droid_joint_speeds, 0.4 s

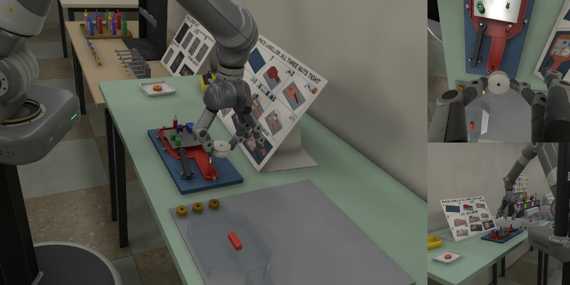R joints -8 21 -5 105 -15 63 -51, 572 35 973, -1 0 -100, 81 58 0, 40, tips 0 -33 176, 30 96 176, 0 30 178, -30 97 176. Torso joints 719. Base. Camera 607 -769 1450, -6 86 -51, 99 12 9

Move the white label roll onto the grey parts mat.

[0.25, 0.44, -0.03, -0.70, -0.04, 0.32, -0.37, 0.83, 0.000, 0.000, 0.000, 0.000, -0.004, -0.001, 0.000, 0.000, 0.000, 0.000, -0.006, 0.003, 0.000, 0.000, 0.000, 0.000]
